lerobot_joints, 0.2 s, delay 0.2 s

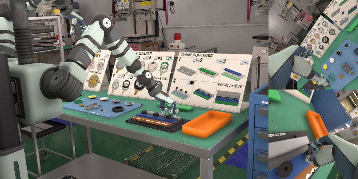R joints 139 -4 -15 114 17 -5 52, 486 -381 848, 0 0 -100, 45 -89 0, 18, tips 14 25 104, 20 54 105, 4 56 105, -8 34 48. L joints 170 17 56 86 74 -42 -28, 442 124 1218, 0 0 -100, -100 0 0, 81, tips 13 10 103, 18 -89 104, 3 -89 105, -11 -90 102. Torso joints 626. Base. Camera -610 -1126 1298, 74 63 -24, 64 -77 -6
{"right_j1.pos": 138.6, "right_j2.pos": -4.1, "right_j3.pos": -15.5, "right_j4.pos": 113.6, "right_j5.pos": 17.0, "right_j6.pos": -4.5, "right_j7.pos": 51.8, "right_grip.pos": 22, "right_thumb_x.pos": 13.8, "right_thumb_y.pos": 24.7, "right_thumb_z.pos": 103.9, "right_index_x.pos": 20.1, "right_index_y.pos": 54.3, "right_index_z.pos": 104.7, "right_middle_x.pos": 4.4, "right_middle_y.pos": 55.8, "right_middle_z.pos": 105.2, "right_ring_x.pos": -8.2, "right_ring_y.pos": 34.3, "right_ring_z.pos": 48.4, "left_j1.pos": 169.9, "left_j2.pos": 16.6, "left_j3.pos": 55.7, "left_j4.pos": 85.8, "left_j5.pos": 74.1, "left_j6.pos": -41.9, "left_j7.pos": -27.5, "left_grip.pos": 100, "left_thumb_x.pos": 12.6, "left_thumb_y.pos": 10.3, "left_thumb_z.pos": 103.3, "left_index_x.pos": 17.7, "left_index_y.pos": -89.0, "left_index_z.pos": 104.3, "left_middle_x.pos": 3.4, "left_middle_y.pos": -89.5, "left_middle_z.pos": 105.3, "left_ring_x.pos": -10.6, "left_ring_y.pos": -90.1, "left_ring_z.pos": 102.1, "t1.pos": 626.2, "forward.pos": 0.0, "left.pos": 0.0, "turn_left.pos": 0.0}

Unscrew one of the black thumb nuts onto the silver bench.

{"right_j1.pos": 144.5, "right_j2.pos": 12.1, "right_j3.pos": -26.8, "right_j4.pos": 117.9, "right_j5.pos": -14.2, "right_j6.pos": 11.1, "right_j7.pos": -10.9, "right_grip.pos": 3, "right_thumb_x.pos": 11.5, "right_thumb_y.pos": 40.1, "right_thumb_z.pos": 98.9, "right_index_x.pos": 19.2, "right_index_y.pos": 48.4, "right_index_z.pos": 103.1, "right_middle_x.pos": 4.4, "right_middle_y.pos": 45.4, "right_middle_z.pos": 101.1, "right_ring_x.pos": -8.2, "right_ring_y.pos": 35.1, "right_ring_z.pos": 47.9, "left_j1.pos": 169.9, "left_j2.pos": 16.6, "left_j3.pos": 55.7, "left_j4.pos": 85.8, "left_j5.pos": 74.1, "left_j6.pos": -41.9, "left_j7.pos": -27.5, "left_grip.pos": 100, "left_thumb_x.pos": 12.6, "left_thumb_y.pos": 10.3, "left_thumb_z.pos": 103.3, "left_index_x.pos": 17.7, "left_index_y.pos": -89.0, "left_index_z.pos": 104.3, "left_middle_x.pos": 3.4, "left_middle_y.pos": -89.5, "left_middle_z.pos": 105.3, "left_ring_x.pos": -10.6, "left_ring_y.pos": -90.1, "left_ring_z.pos": 102.1, "t1.pos": 626.2, "forward.pos": 0.0, "left.pos": 0.0, "turn_left.pos": 0.0}
